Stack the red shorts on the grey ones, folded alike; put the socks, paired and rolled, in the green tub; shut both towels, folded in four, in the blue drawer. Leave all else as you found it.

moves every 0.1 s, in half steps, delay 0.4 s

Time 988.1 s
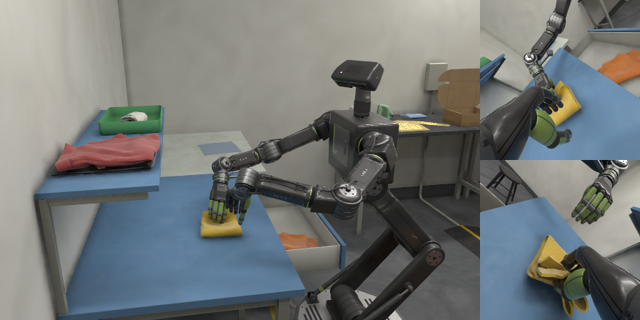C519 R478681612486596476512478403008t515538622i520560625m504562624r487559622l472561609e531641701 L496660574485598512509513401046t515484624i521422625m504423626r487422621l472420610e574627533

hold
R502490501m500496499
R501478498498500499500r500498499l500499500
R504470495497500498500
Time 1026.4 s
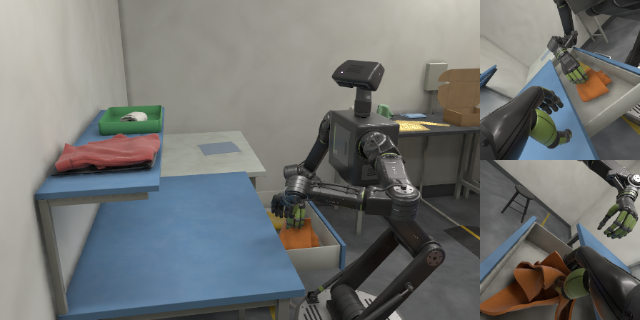C519 R554694625496598478503478402008t516539623i521562625m504563625r487559622l473560609e575680725 L537665575488598516509517402046t515484624i521422625m504423626r487422621l472420610e610622518

R500448503e495458496 L500448503e500458500
R500456503e500460497 L502458501e502460501
R500462503e501460498 L503462502e503460500
R502462501e501460498 L503460502e502460501
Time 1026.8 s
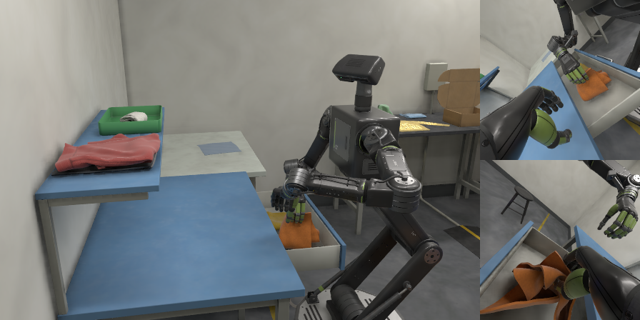C519 R554686625496598478503479402008t516539623i521562625m504563625r487559622l473560609e574674725 L536658575488598516509517402046t515484624i521422625m504423626r487422621l472420610e610616517

R503460502e500460500 L500458503e500460500
R503466502e502462501 L500464503e500462500
R502480501e503470502 L500478503e500472500
hold
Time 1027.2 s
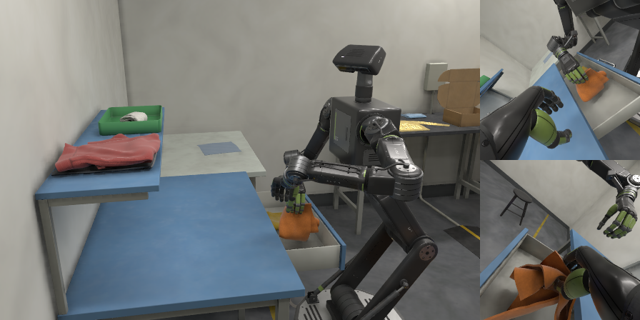C519 R554677625496598478503478402008t516539623i521562625m504563625r487559622l473560609e574665725 L537648575488598516509517402046t515484624i521422625m504423626r487422621l472420610e610607517

hold
L503498502
hold
R500496503
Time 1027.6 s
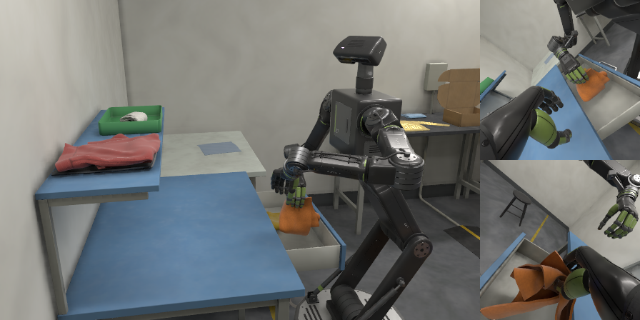C519 R554671625496598478503478402008t516539623i521562625m504563625r487559622l473560609e574657725 L536642575488598516509517402046t515484624i521422625m504423626r487422621l472420610e610599517

hold
hold
hold
hold
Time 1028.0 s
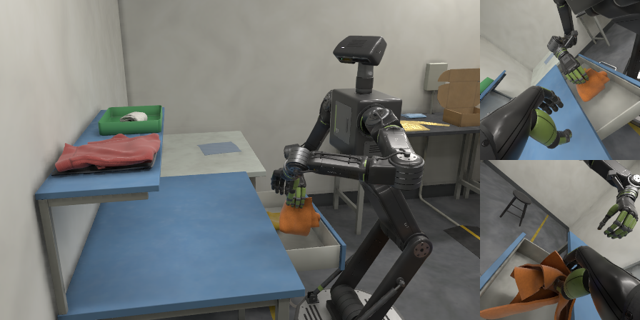C519 R554671625496598478503478402008t516539623i521562625m504563625r487559622l473560609e575657725 L537643575488598516509517402046t515484624i521422625m504423626r487422621l472420610e610599517

hold
hold
hold
hold
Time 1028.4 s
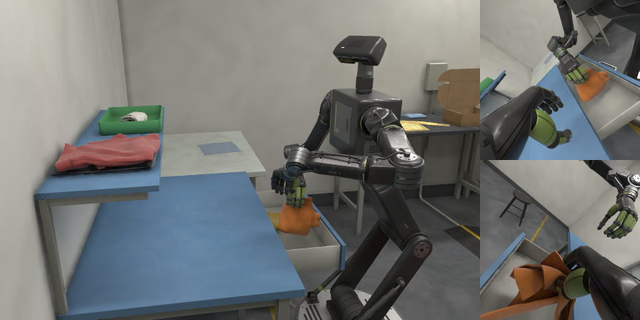C519 R554671625496598478503478402008t516539623i521562625m504563625r487559622l473560609e574657725 L536643575488598516509517402046t515484624i521422625m504423626r487422621l472420610e610599517

hold
R502492504 L502498501
R498468516500500503500e507504493 L495502496
R495444528500498503500e501502496 L488508489500500503500
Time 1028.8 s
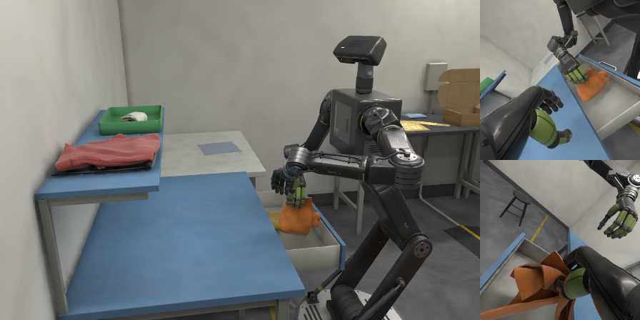C519 R554671625496598478503478402008t516539623i521562625m504563625r487559622l473560609e574657725 L536643575488598516509517402046t515484624i521422625m504423626r487422621l472420610e610599517

R492438531499496502500 L485510487
R488440533499496502500 L485510487503500502500
R485446534499498502500 L485510487
R483456534499498502500 L485510487502500501500
R481466533500498503500 L485510487500500503500
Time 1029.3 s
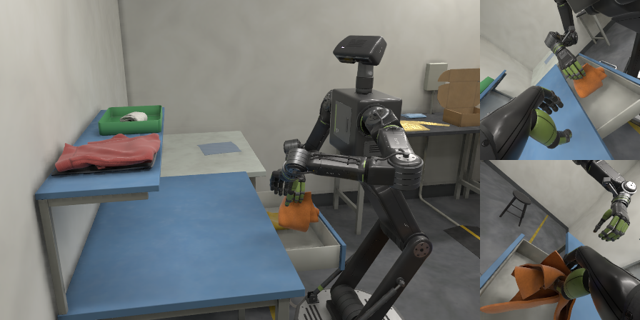C519 R553665628495597478504478402008t516539623i521562625m504563625r487559622l473560609e575657725 L535644574488598516509518402046t515484624i521422625m504423626r487422621l472420610e610599518

R475470531503498502500 L485510487500500503500
R466474530503498502500 L485510487502500501500
R456476530505498504500 L485510487503500502500
R449478530506498502500 L483510486
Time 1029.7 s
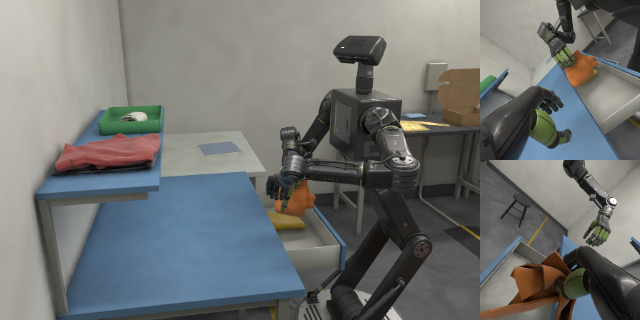C519 R550654635494597477507478403008t516539623i521562625m504563625r487559622l473560609e569654728 L531646570487597518509520402046t515484624i521422625m504423626r487422621l472420610e608601518

R445480529506500502500 L485510487500500503500
R438482527505500504500 L485510487500502503500
R436484528506498505500t501515494 L487510488502500501500
R435488525508498503500 L492504494502500501500
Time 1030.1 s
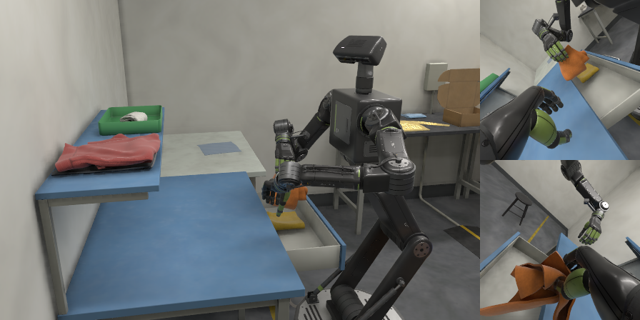C519 R544649640493597479508480402008t516539623i521562625m504563625r487559622l473560609e564649732 L528649567486597520508521403046t515484624i521422625m504423626r487422621l472420610e606603519

R435490522505500504500
R439492520505500504500
R440494518508500503500
R434498516509502504500l500499500
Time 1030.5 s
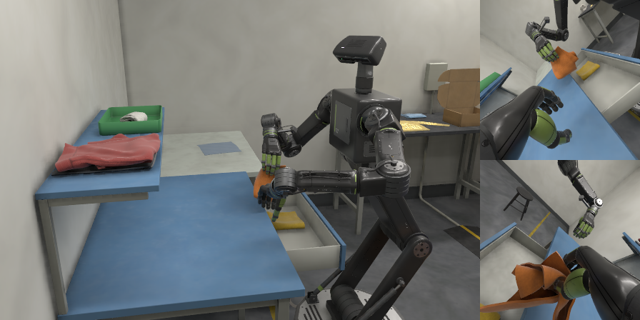C519 R530645646491598483510484402008t516539623i521562625m504563625r487559622l473560609e557643733 L524652564484596521507523403046t515484624i521422625m504423626r487422621l472420610e603605520

R429502516510502503500 L502498501
R425506515510502503500e464464489
R425508515512502504500
R428510515512502504500
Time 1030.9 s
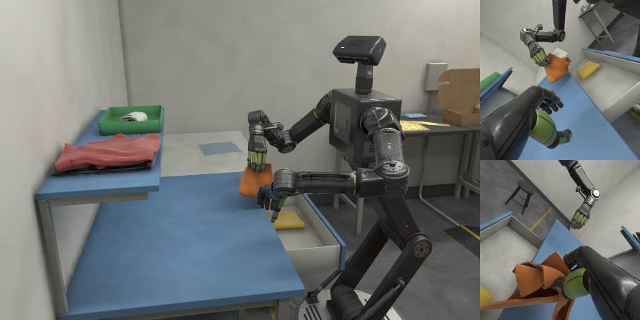C519 R514643651489599489510490401008t517539623i521562625m504563625r487559622l473560609e550638732 L523652563484596522507523403046t515484624i521422625m504423626r487422621l472420610e603606520

R435510512510502503500
R449512510512502504500
R464516506512502504500r500499500
R481520496512502504500
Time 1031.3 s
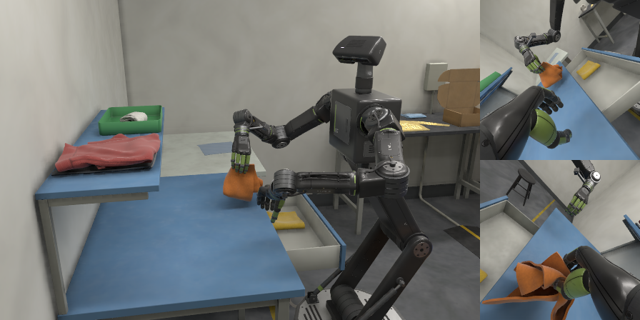C519 R498645654487599498509499400008t517538623i521562625m504562625r487559622l473559609e543631729 L523652563484596522507523403046t515484624i521422625m504423626r487422621l472420610e603606520

R496526485512502504500
R505536466510502503500
R509542450510502503500
R510542445510502503500
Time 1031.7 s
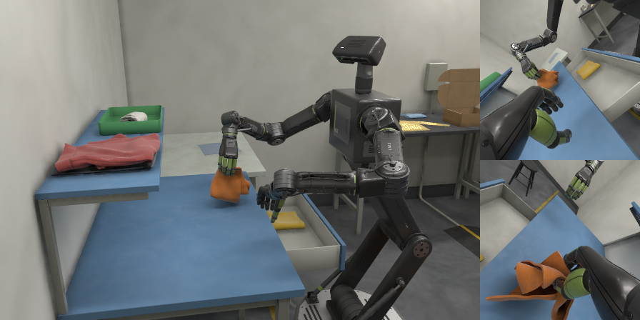C519 R485649656486599507508508401008t516538623i521561625m504562624r487559622l473559609e538626724 L523652563484596522507523403046t515484624i521422625m504423626r487422621l472420610e603606520

R511538447507500500500
R510534448i500491498
R509532450
R511530451
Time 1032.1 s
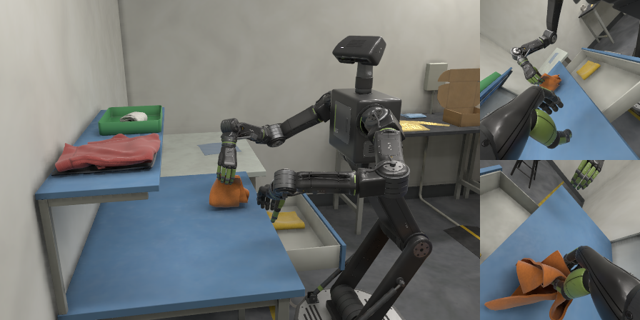C519 R485657649484598516506517402008t516538623i521561624m504562624r487558622l473559609e537627718 L523652563484596522507523403046t515484624i521422625m504423626r487422621l472420610e603606520

R510526453i499491497m501495499
R507514470r500499499
hold
hold
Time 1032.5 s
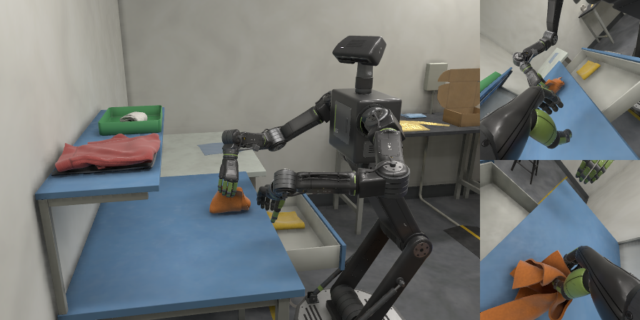C519 R487665637485597519506520402008t517538623i521561625m504562624r487558622l473559609e537629708 L523652563484596522507523403046t515484624i521422625m504423626r487422621l472420610e603606520

R502498504t501516494l500499500
hold
hold
Ri500491497m500495498
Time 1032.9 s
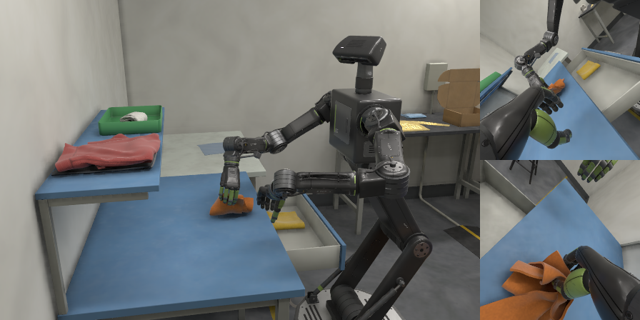C519 R488669630484597519506520402008t517538623i521561625m504561625r487557621l473559609e537630703 L523652563484596522507523403046t515484624i521422625m504423626r487422621l472420610e603606520

hold
Rr500499500
R502498501
R504504491
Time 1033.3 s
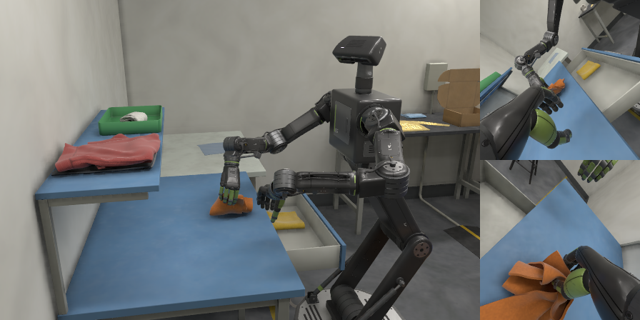C519 R488669630484597519506520402008t517538623i521561625m504561625r487557621l473558609e537630703 L523652563484596522507523403046t515484624i521422625m504423626r487422621l472420610e603606520

R506510477499500502500
R507514470497500500500
R507514470
R507514470497500500500
R507514470497500500500
R508514469494498501500
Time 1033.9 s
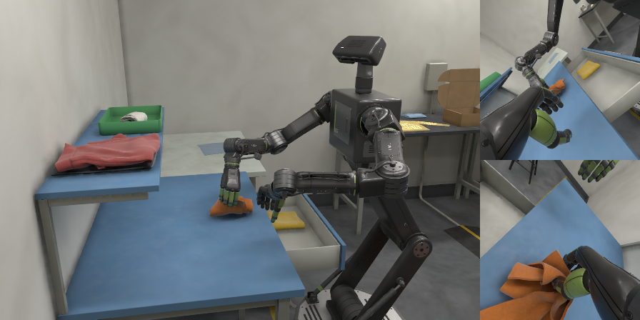C519 R488670629484597519506520402008t517538623i521561625m504561625r487557621l473558609e538630701 L523652563484596522507523403046t515484624i521422625m504423626r487422621l472420610e603606520

R507514470494498501500
R505514469493500500500
R505512469493500500500
R508512469493498500500
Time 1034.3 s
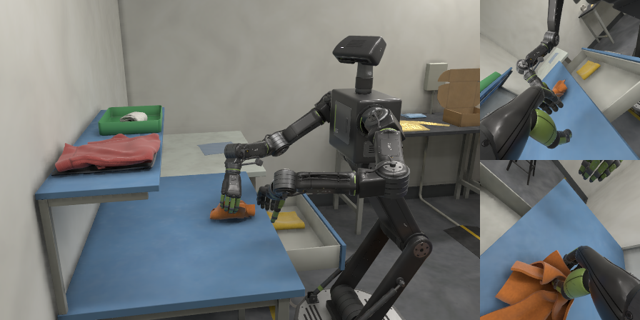C519 R489674620484597517506518402008t517538623i521561625m504561625r487557621l473558609e538631695 L523652563484596522507523403046t515484624i521422625m504423626r487422621l472420610e603606520

R508512469493498500500e500492480
R505508479t500513496i499492498m500495499r500501500l500501500e495488489
R501500491496500499500t499502499i499498499m500499499r500504500l500505500e494488495
R502500497t498493501i500502500m500502500r500507500l500508500e496492499
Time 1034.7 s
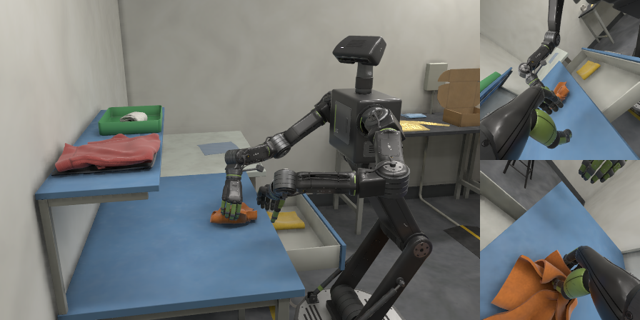C519 R490677613485598512507513401008t517538623i521561625m504562625r487557621l473558609e540631690 L523652563484596522507523403046t515484624i521422625m504423626r487422621l472420610e603606520

R502498497497500500500t499492501e496492499
R502498497t499488501i500505500m500505500r500507500l500507500e496492499
R502498497i500504500m500503500r500504500l500503500e497490498
R502500497497500500500t499487500i500507500m500506500r500507500l500507500e495492496
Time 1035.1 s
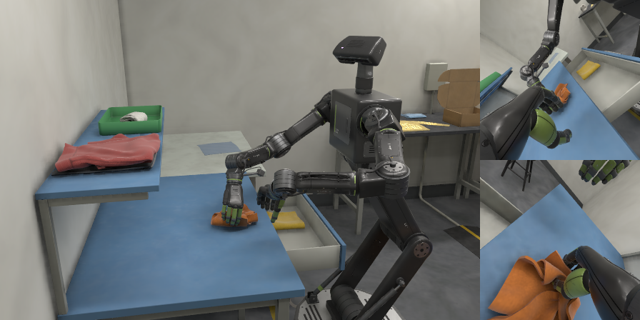C519 R491679608485599509508510401009t516538623i521562626m504562626r487558622l473560609e539630688 L523652563484596522507523403046t515484624i521422625m504423626r487422621l472420610e603606520

R501496496t499491500i500503500m500502500r500503500l500503500e496490495
R502498497t499488499i500506500m500507500r500507500l500508500e495490494
R504496495t500497500i500503500m500504500r500504500l500504500e496490492
R504498495t501497500i500507500m500508500r500508500l500508500e496490492
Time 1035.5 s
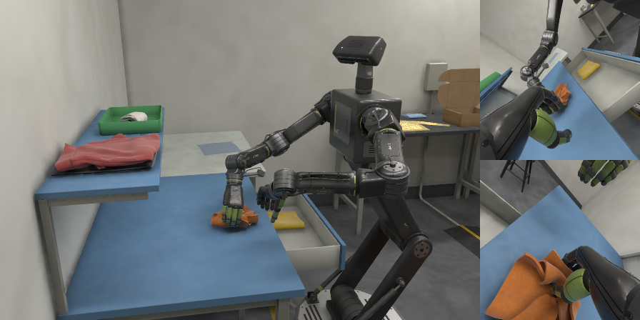C519 R491680606485599507508509401022t515528624i521566625m504566625r487565622l473568609e538628688 L523652563484596522507523403046t515484624i521422625m504423626r487422621l472420610e603606520

R502496494t501501500m500505500r500505500l500505500e497490490
R502496494497500500500t500497500i500507500m500507500r500507500l500506500e496490492
R504496495t500499500i500503500m500503500r500503500l500503500e495490494
R502498497t500494500i500507500m500507500r500507500l500506500e496490492
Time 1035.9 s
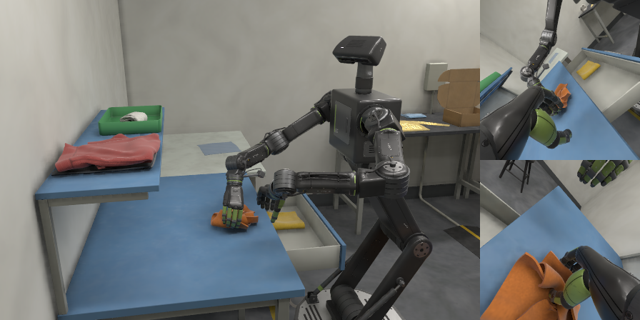C519 R491680605485599507508508401042t514515624i521573625m504573625r487573622l472575609e537626688 L523652563484596522507523403046t515484624i521422625m504423626r487422621l472420610e603606520

R504498495t500495500m500505500l500505500e497490490
hold
R503496500
hold
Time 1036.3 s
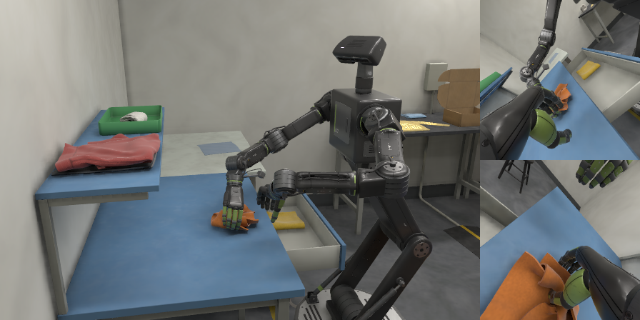C519 R492680603485599506508507401050t515514624i521579625m504580626r487580622l472582609e536624687 L523652563484596522507523403046t515484624i521422625m504423626r487422621l472420610e603606520

hold
hold
hold
hold
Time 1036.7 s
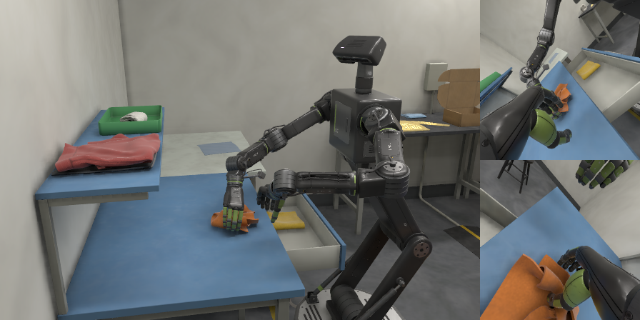C519 R492680602485599506508507401060t515509624i521584625m504584625r487585622l472587609e536623687 L523652563484596522507523403046t515484624i521422625m504423626r487422621l472420610e603606520

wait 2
R506488492494500498500e497492498
R508476479488498499500i500499500m500499500e494486495
R507472473486498499500e492482494
R508472471488498499500t500502500r500496500l500497500e494480488
R508474471488498499500t500501500i500499500m500499500r500499500l500499500e495480486
R512472474488498499500t500501500r500496500l500496500e494482491
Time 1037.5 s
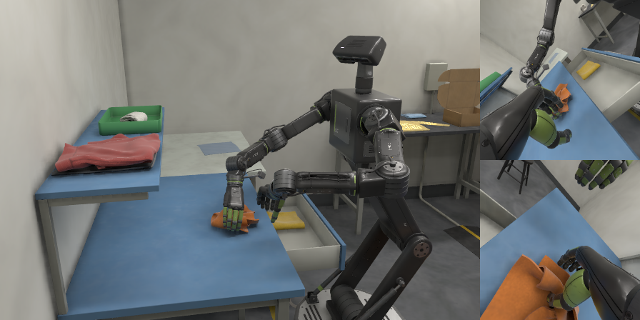C519 R492679601485599504508505400060t515509624i521584625m504585625r487585622l472587609e535623687 L523652563484596522507523403046t515484624i521422625m504423626r487422621l472420610e603606520

R511470488491500499500t500508500i500496500m500498500r500495500l500495500e494488505
R512464501491500499500t500503500i500497500m500497500r500498500l500499500
R514462508491498499500t501512499i500494499m500496499r500496500l500497500
R516460512490498500500t500499500i500499500m500499500r501500500l501500500
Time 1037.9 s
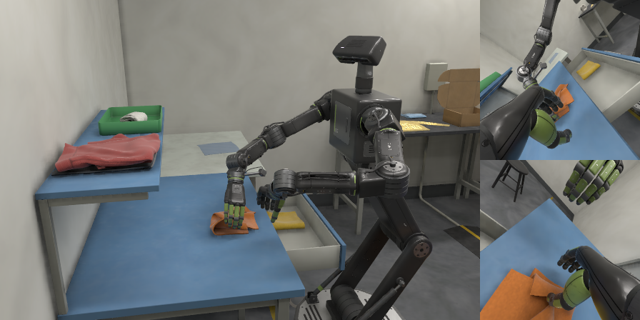C519 R493673594486599494510496401058t515510624i521584625m504584626r487583622l472585609e533619685 L523652563484596522507523403046t515484624i521422625m504423626r487422621l472420610e603606520

R518466513m500499500r500501500l500501500
R518474516496500499500t499496500i500501500m500499500r500501500l500501500
R518478520498500499500
R517478527t500501500m500499500r500499500l500499500
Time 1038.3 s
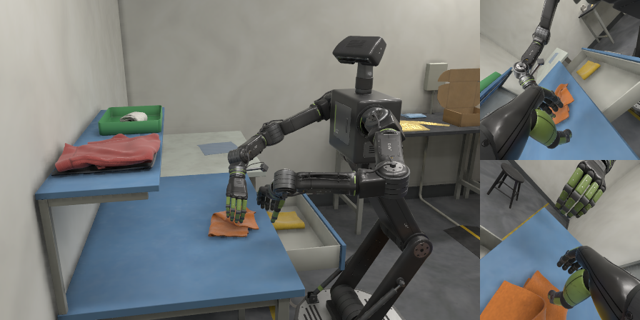C519 R496666592487598488511489401050t515515624i521580625m504581625r487579622l472582609e532617689 L523652563484596522507523403046t515484624i521422625m504423626r487422621l472420610e603606520

R518480533i500499500m500499500
R518484540i500500501m500500501r500499500l500499500
R519488546t500506500i500497500m500499500
R520492544t500501500i500500501
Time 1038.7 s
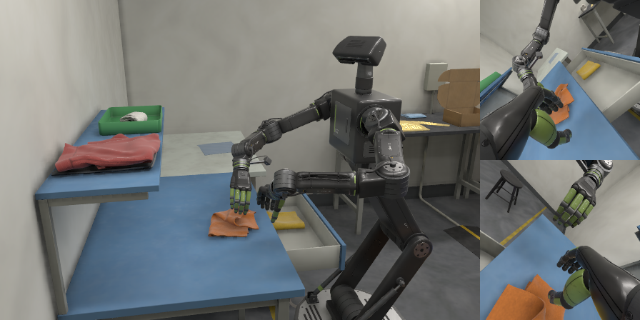C519 R499661595487598484511486402050t515515624i521579625m504579625r487580622l472582609e530616696 L523652563484596522507523403046t515484624i521422625m504423626r487422621l472420610e603606520

R515496528i500499500
hold
Rt500498500
hold
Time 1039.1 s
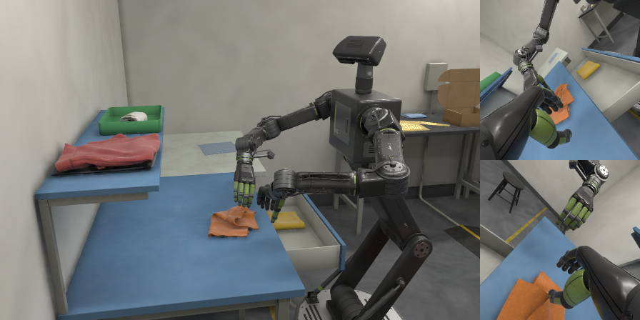C519 R503657603487598484511486402047t515516624i521579626m504579626r487579622l472581609e530615706 L523652563484596522507523403046t515484624i521422625m504423626r487422621l472420610e603606520

hold
hold
R510514500505498504500
R518532496510498507500
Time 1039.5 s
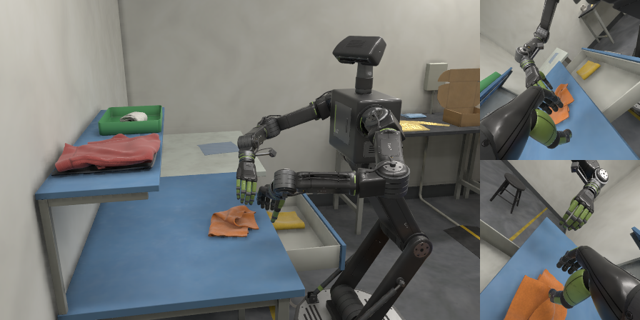C519 R505657606487598484511486402046t515517624i521578626m504578625r487579622l472581609e530616710 L523652563484596522507523403046t515484624i521422625m504423626r487422621l472420610e603606520

R522540494513498509500
R521540495513500509500
R517540497514500508500
R516540499513498507500i500501500
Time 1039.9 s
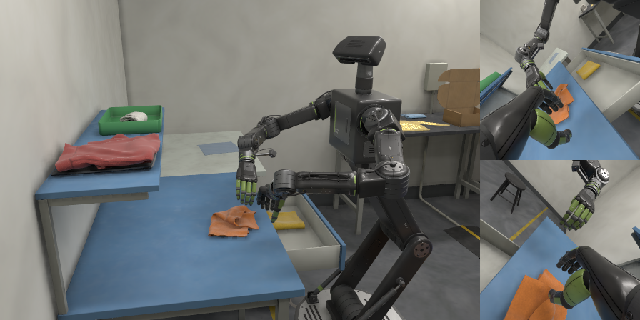C519 R505658606486598486512487402047t515516624i521577626m504578625r487579622l472581609e530616709 L523652563484596522507523403046t515484624i521422625m504423626r487422621l472420610e603606520

R513540499510498507500
R510542503506500505500
R508542503503500502500
R505540504
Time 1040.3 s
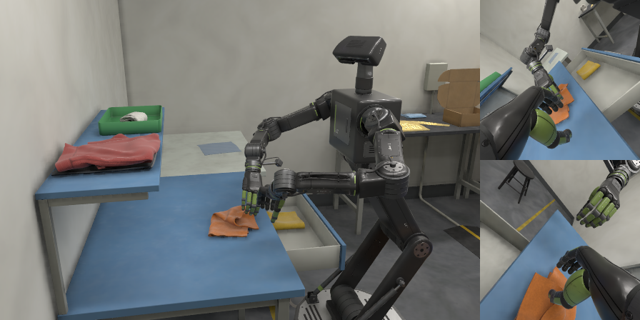C519 R509668605480598496513498401047t515516624i521577626m504578625r487579622l472581609e530617705 L523652563484596522507523403046t515484624i521422625m504423626r487422621l472420610e603606520

R503522502
R503506502
hold
hold
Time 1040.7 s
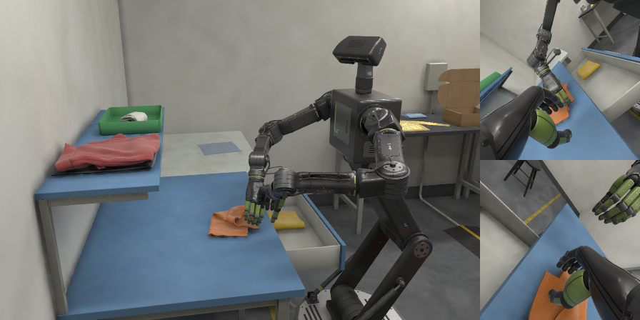C519 R510677605477597501513504401047t515516624i521578626m504578625r487579622l472581609e532621702 L523652563484596522507523403046t515484624i521422625m504423626r487422621l472420610e603606520

R500500503
R500502503t500501500i500499500r500499500l500499500
R499504502m500499500
R499506502
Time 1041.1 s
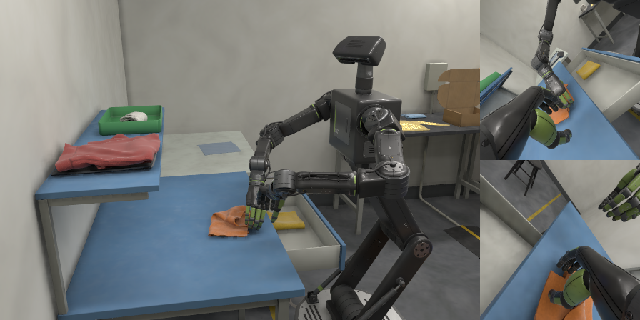C519 R511681605477597501513504401047t515516624i521578626m504578625r487579622l472581609e533623702 L523652563484596522507523403046t515484624i521422625m504423626r487422621l472420610e603606520

R500506503i500499500
R500504503
hold
hold
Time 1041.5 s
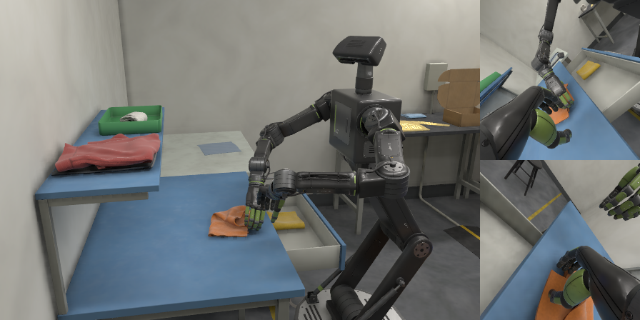C519 R510682605477597501513504401046t515516624i521578626m504578625r487578622l472580609e533623702 L523652563484596522507523403046t515484624i521422625m504423626r487422621l472420610e603606520

hold
R501500506502500501500t500504500i500497500m500499500r500494500l500494500e497492498
R500500507t501516498i500491499m500496499
R499500509t502529493i500484497m500492498
R501500508t503532490i499482496m500490498r500496500l500496500
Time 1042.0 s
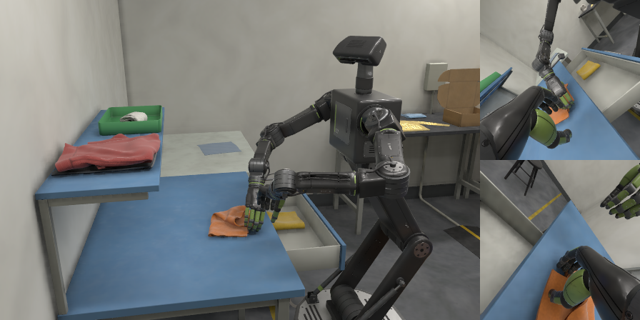C519 R510683605477597501513504401046t515516624i521577626m504577625r487578622l472580609e533623702 L523652563484596522507523403046t515484624i521422625m504423626r487422621l472420610e603606520

R501500508t503529488i499482495m500488498r500494500l500494500
R501498508t501512496i500490498r500493500l500493500
R503496507t501507498i500491498m500494499r500493500l500493500
R503496507502500501500i500490498m500496500r500494500l500494500
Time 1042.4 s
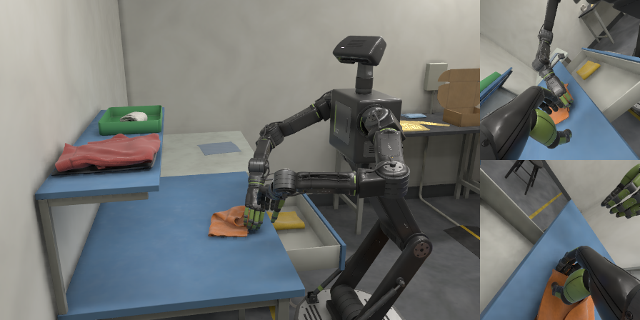C519 R510683606476597501513505401018t516536621i521566624m504572624r488572622l472574609e533622702 L523652563484596522507523403046t515484624i521422625m504423626r487422621l472420610e603606520

Rt500505499r500495500l500495500
R501498506503500500500t501507497i500489497m500496500r500496500l500496500
R500498507t501509497i499489497m500496500r500496500l500497500
R500498507t500505499i499491497m500498500l500497500
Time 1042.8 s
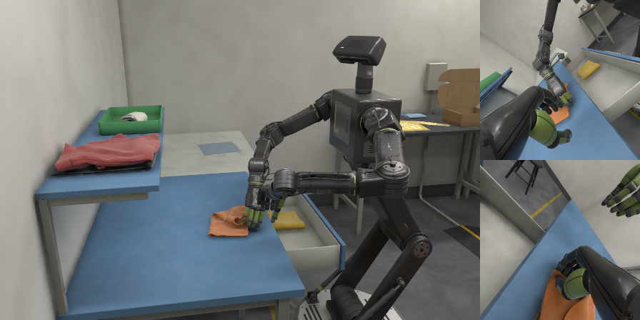C519 R510683607476597501513505401001t517546618i521561624m504562622r487564622l472566609e533623703 L523652563484596522507523403046t515484624i521422625m504423626r487422621l472420610e603606520

Rt499497502i500495499m500500501r500497500
Rt499494503i500496499m500501501l500497500
Rt499492503i500497500r500498500
Rt499494502
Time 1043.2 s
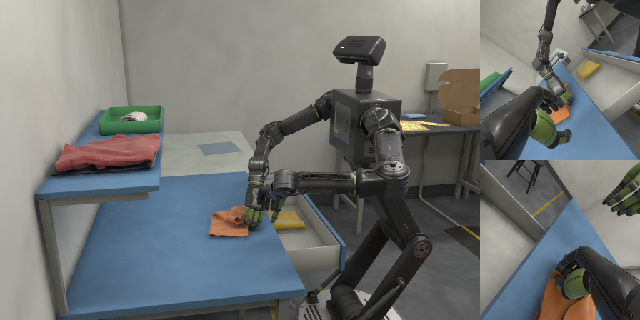C519 R510683608476597503513506401000t517545619i521561625m504559623r487559622l472561609e533622703 L523652563484596522507523403046t515484624i521422625m504423626r487422621l472420610e603606520

R503498502r500498500
Rt500498501r500499500
R502498504t500498501r500501500l500501500
Rt500496502i500501501m500501501
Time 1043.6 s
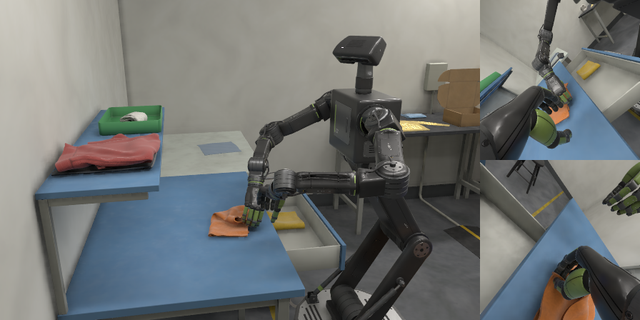C519 R509683608476597503513506401005t516539622i521559625m504560624r487557622l472558609e533622704 L523652563484596522507523403046t515484624i521422625m504423626r487422621l472420610e603606520

R501496506t500503499i500498499m500499500r500499500l500499500
Rt501510497i500495498m500497499
Rt501510497l501498500
R500496503i500496499
R500494503r500499500
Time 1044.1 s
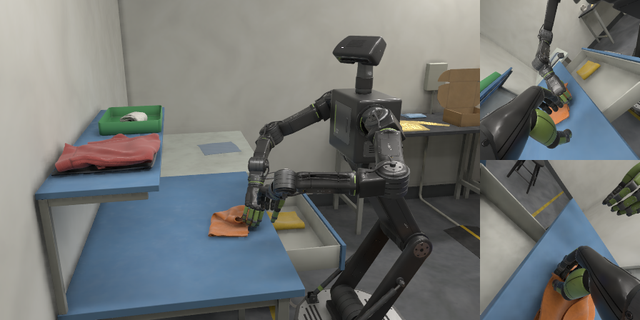C519 R510683609476597503513506401009t515535624i520558625m504560625r487557622l472559609e533622704 L523652563484596522507523403046t515484624i521422625m504423626r487422621l472420610e603606520

R502492504t501506498
R502492504t501507498i500495499l500499500
Rm500499500
R502496501t501508497
